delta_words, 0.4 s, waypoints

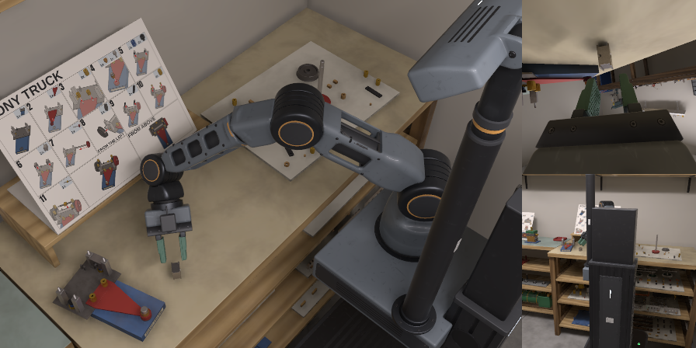R -189 1120 734, 12 70 -71, 99 0 16, 33. Base. Camera 1186, 0 76 65, 100 0 0

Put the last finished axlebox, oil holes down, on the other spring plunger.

R right 1 down 1 near 6 tipaway 25 tipleft 4 open 3 B500500500
